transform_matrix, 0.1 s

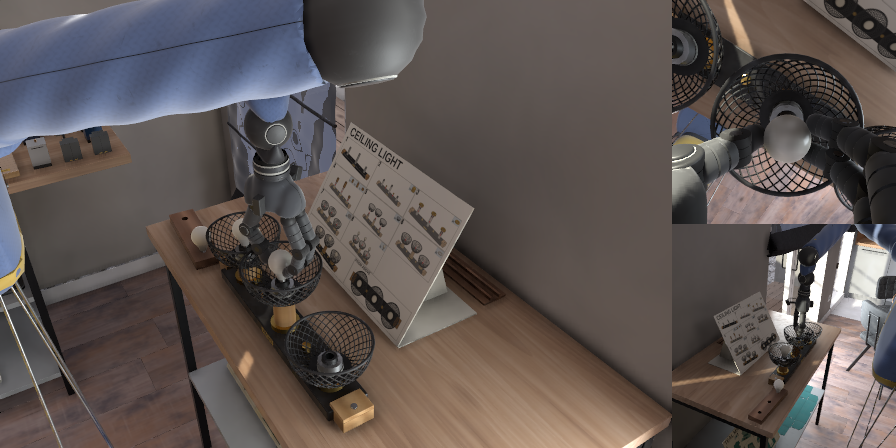R 561 -222 180, 0 1 -100, 48 -88 -1, 36, tips 0 -29 176, 15 30 178, -15 29 178. Base. Camera 179 -1085 877, 42 72 -55, 86 -51 -2
matrix: 0.878 0.478 0.002 0.561 0.478 -0.878 0.009 -0.222 0.006 -0.007 -1.000 0.180; gripper: 0.036; thumb: 0.000 -0.029 0.176; index: 0.015 0.030 0.178; middle: -0.015 0.029 0.178
base: 0.000 0.000 0.000

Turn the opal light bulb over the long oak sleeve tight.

matrix: 0.991 0.131 0.004 0.561 0.131 -0.991 0.009 -0.221 0.005 -0.009 -1.000 0.181; gripper: 0.020; thumb: 0.000 -0.017 0.173; index: 0.015 0.021 0.175; middle: -0.015 0.018 0.175
